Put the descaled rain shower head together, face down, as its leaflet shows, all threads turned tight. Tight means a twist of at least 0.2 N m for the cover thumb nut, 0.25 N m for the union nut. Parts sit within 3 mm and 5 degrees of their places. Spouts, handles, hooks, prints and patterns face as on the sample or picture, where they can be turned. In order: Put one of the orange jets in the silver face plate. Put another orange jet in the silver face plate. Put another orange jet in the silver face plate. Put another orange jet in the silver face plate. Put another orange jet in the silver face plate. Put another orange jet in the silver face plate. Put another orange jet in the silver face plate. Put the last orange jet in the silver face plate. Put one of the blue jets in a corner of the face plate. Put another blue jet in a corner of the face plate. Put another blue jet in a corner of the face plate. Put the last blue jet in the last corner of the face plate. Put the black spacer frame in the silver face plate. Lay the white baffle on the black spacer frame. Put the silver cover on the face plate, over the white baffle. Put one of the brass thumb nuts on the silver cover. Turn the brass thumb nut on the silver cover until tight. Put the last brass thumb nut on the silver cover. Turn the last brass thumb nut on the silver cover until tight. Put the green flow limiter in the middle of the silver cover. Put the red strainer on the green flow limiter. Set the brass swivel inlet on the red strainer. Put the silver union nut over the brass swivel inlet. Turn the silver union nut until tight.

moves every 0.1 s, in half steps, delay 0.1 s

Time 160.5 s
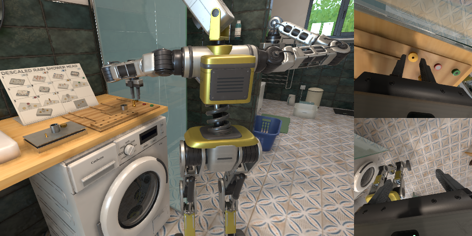C522 R622538506500600500600500507110e672516466 L430590552500600499588500452035e422535481

L500514500
hold
L500500500
hold
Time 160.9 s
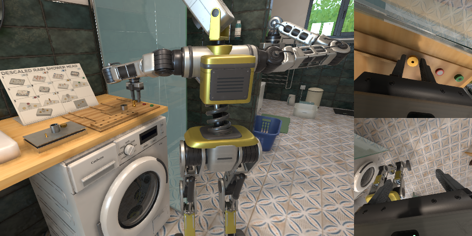C522 R622538506500600500600500507110e672516466 L430592552500600500588500453035e422536481

L500500500500500500465
L500500500
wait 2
L500496500
L500484500
